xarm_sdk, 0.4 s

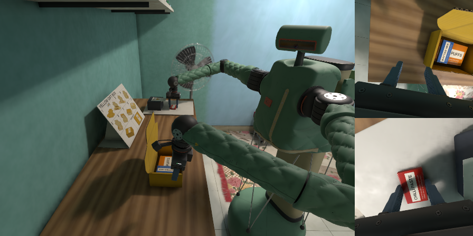R 512 -694 25, 0 0 -100, 89 -46 0, 49. L 771 236 171, 10 -22 -97, -34 -92 17, 50. Base. Camera 939 815 689, -26 -86 -44, -96 29 0
right.set_servo_cartesian([512.4, -693.8, 25.5, -179.9, 0.4, 62.7])
right.set_gripper_position(380)
left.set_servo_cartesian([770.9, 236.4, 171.4, 170.0, -9.6, -18.7])
left.set_gripper_position(389)
base.move(0.0, 0.0, 0.0)

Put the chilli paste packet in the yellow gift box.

right.set_servo_cartesian([513.4, -690.3, 80.3, -179.9, 0.3, 62.7])
right.set_gripper_position(333)
left.set_servo_cartesian([771.5, 236.1, 171.0, 170.0, -9.6, -18.7])
